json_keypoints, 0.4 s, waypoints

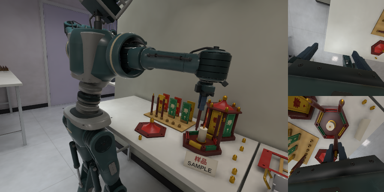R 366 -423 228, 1 1 -100, -70 -71 -1, 15. L 379 388 380, 1 -1 -100, 0 -100 1, 110. Base. Camera -366 -702 463, 71 65 -27, 70 -71 9
{"right": {"points": [364.7, -423.6, 348.2, 377.8, -410.5, 228.4, 353.4, -435.2, 228.1]}, "left": {"points": [377.3, 389.2, 500.4, 378.6, 323.0, 381.1, 378.6, 453.0, 379.8]}, "base": [0.0, 0.0, 0.000]}

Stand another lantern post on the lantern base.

{"right": {"points": [336.1, -485.2, 315.8, 344.0, -477.8, 195.9, 329.9, -492.0, 195.8]}, "left": {"points": [378.7, 387.9, 500.4, 378.7, 322.9, 380.4, 378.7, 452.9, 380.4]}, "base": [-0.4, -0.2, 0.000]}
